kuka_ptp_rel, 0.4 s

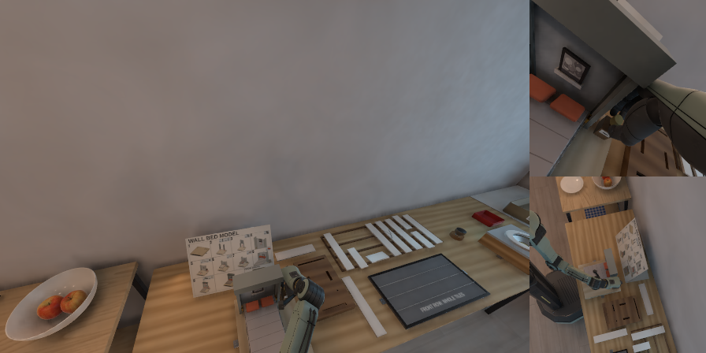R joints 58 -1 105 27 -76 -44, 405 -328 109, 3 0 -100, 97 -25 3, 19, tips 19 36 148, 32 74 150, 8 76 150, -14 52 67. Torso joints 780. Base. Head -30 33. Camera 107 -44 980, 73 -41 -55, -50 -87 0

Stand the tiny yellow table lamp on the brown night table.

PTP_REL {A1 0.01, A2 -0.02, A3 -0.04, A4 0.01, A5 0.05, A6 -0.04}
GRIP(35.9)
SET_thumb({thumb_x 0.0, thumb_y -5.3, thumb_z -0.2})
SET_index({index_x -1.0, index_y 5.5, index_z -0.2})
SET_middle({middle_x 0.0, middle_y 3.5, middle_z 0.2})
SET_ring({ring_x 0.1, ring_y -3.1, ring_z 10.6})
